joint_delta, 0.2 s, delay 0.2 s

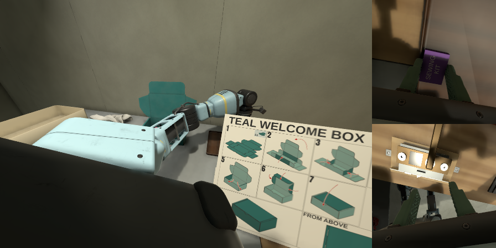R joints 157 52 -78 125 130 -106 81, 338 -213 1049, 0 1 -100, 0 -100 -1, 50. L joints 108 60 -58 59 78 -94 -32, 594 565 825, 12 -7 -99, -48 -88 1, 39. Torso joints 287. Base. Head 77 30. Camera 170 88 1213, 19 85 -50, 98 -22 0

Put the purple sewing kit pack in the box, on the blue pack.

R500501500500500500500500 L516503505503499478501494 B500500500 E499500
